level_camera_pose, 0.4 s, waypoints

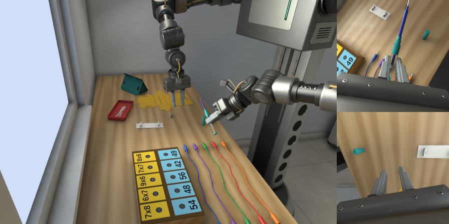R 59 475 950, 11 99 -2, -94 10 -31, 30. L 180 465 783, -55 78 31, 78 34 52, 13. Base. Camera 1323, 1 48 88, 100 -3 0
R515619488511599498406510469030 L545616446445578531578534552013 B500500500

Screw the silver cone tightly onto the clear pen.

R509629496500600500406500466030 L544617444458571557586510551000
